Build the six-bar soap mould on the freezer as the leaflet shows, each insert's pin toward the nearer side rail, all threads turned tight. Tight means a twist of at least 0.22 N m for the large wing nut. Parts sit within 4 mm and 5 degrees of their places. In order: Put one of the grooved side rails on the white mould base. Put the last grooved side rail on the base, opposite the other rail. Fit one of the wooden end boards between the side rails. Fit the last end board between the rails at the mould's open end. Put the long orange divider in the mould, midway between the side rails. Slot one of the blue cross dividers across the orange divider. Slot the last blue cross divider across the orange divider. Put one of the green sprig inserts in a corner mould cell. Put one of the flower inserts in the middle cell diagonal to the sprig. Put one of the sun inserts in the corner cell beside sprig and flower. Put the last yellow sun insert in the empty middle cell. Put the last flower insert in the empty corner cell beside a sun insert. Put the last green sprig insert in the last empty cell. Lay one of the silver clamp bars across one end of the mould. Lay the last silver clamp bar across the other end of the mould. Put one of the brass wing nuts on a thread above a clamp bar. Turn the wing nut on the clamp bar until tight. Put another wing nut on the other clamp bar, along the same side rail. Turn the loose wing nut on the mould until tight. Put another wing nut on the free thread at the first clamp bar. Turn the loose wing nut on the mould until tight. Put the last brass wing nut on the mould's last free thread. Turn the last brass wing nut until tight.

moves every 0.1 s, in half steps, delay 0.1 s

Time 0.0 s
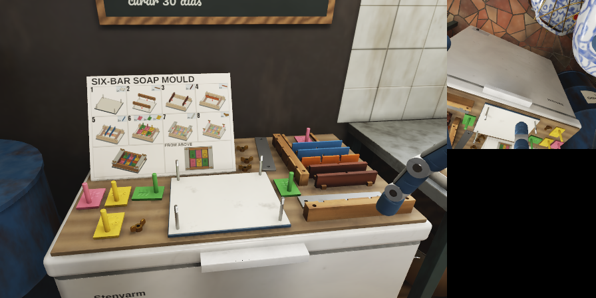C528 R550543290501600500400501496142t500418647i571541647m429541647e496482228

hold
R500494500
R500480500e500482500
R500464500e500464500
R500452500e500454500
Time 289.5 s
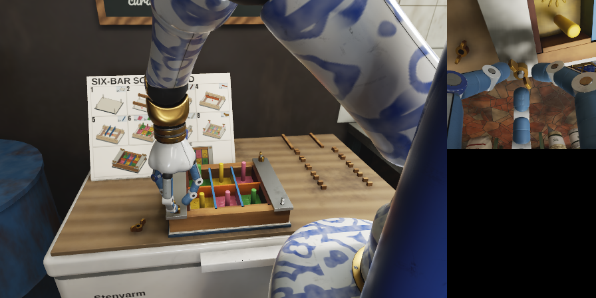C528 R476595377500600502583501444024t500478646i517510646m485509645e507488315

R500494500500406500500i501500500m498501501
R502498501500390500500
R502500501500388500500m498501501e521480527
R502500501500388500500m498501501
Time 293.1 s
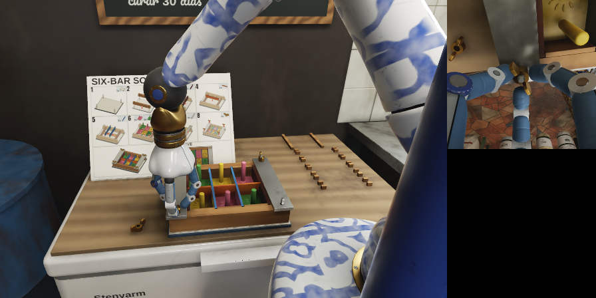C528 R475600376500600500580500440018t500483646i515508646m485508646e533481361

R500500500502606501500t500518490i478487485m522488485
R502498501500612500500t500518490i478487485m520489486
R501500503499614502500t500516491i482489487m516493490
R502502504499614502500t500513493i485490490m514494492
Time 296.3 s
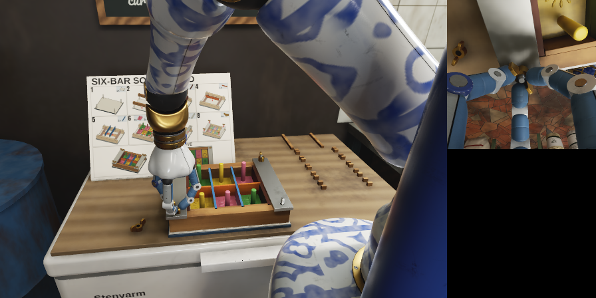C528 R475599377500600502580501440011t500484645i512508644m490504643e505491315

Ri502501500
R502500501i502500500m498501500
R502490501t500499500m499501500
R502480501500498500500
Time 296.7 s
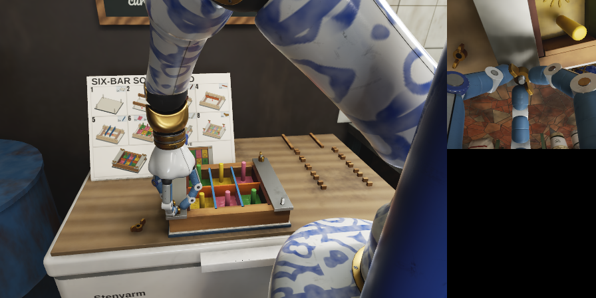C528 R475599377500600502580501440016t500482645i514509644m488505643e505491316

R502474501500490500500
R502476501500476500500
R502484501500440500500t500500501i501501501m498501502
R500494500500406500500t500499501i502501502m496503503
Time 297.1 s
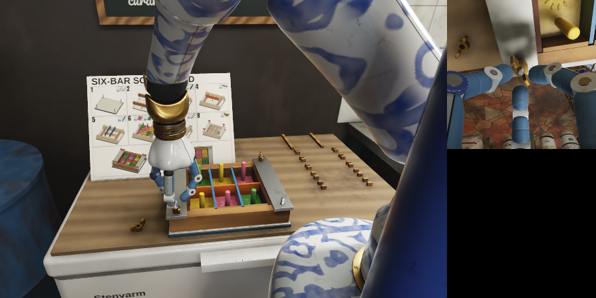C528 R476595377500600502588501452017t500481645i514509644m487506643e507488316

R501500498500390500500t500498501i503501502m496504503
R503500499500388500500i503501501m496503502
R502498501500388500500
R502498501500388500500m498501501
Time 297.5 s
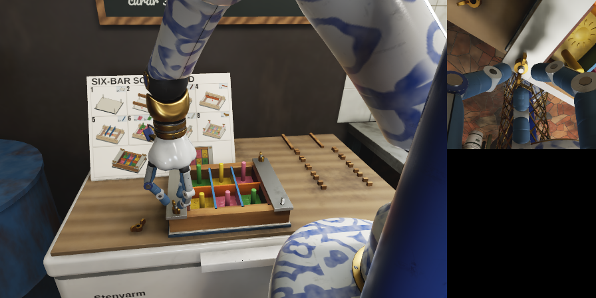C528 R476594377500600502592500539025t500479646i518510646m482510646e514482324

R500500500501388498500e518488525
R500500500500388500500
R500498500500388500500m500501500
R502498501500388500500
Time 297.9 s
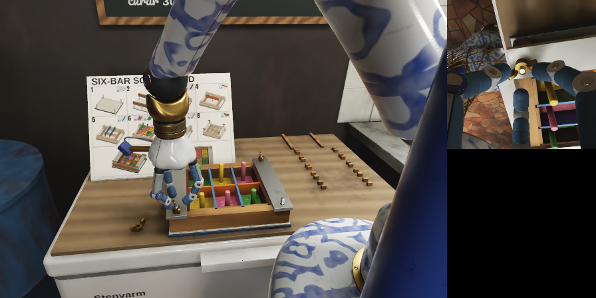C528 R476594377500600502533498594026t500479646i518510646m482510647e518479330

R502500501500386500500
R499500502500388500500
R499500502500388500500e513496522
R499498502500388500500
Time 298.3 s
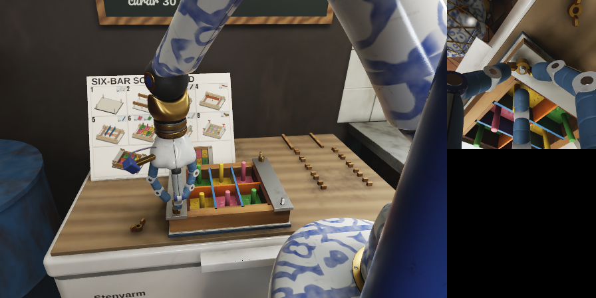C528 R476595377499600502452498588026t500479646i518510646m482511647e522478335

R500498500501388498500
R500500500501388498500
R500500500500386500500
R499500502500386500500
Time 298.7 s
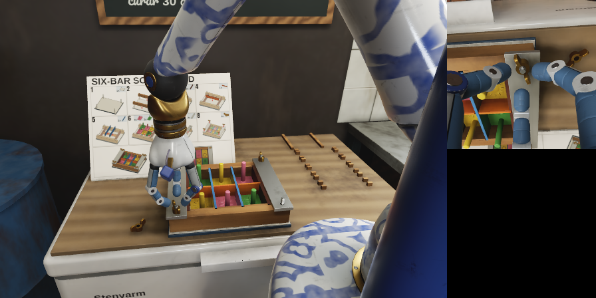C528 R475595377499600501403499524026t500479646i518510646m482511647e525477341

R500500500500388500500
R498500499500388500500
R498498499500386500500
R498498499501388498500e509500517
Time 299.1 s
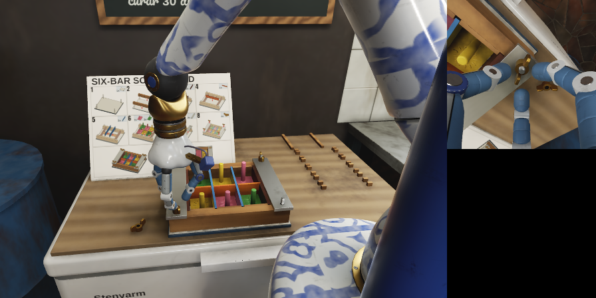C528 R475595377499600501417499444026t500479646i518510646m482511647e528477346

R501500498501388498500
R501500498500388500500
R500500500500386500500
R500500500500388500500
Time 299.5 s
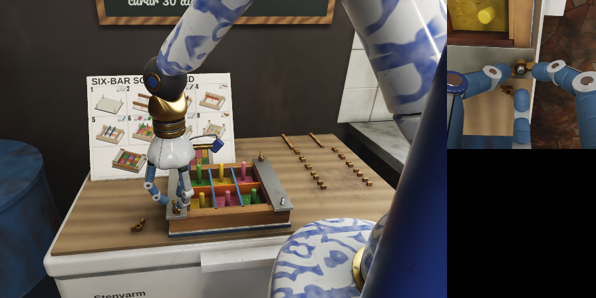C528 R475595376499600500486500401026t500479646i518510646m482511647e531477351

R499500497500388500500
R501500498500388500500
R501500498500388500500e509504520
R501502498500394500500
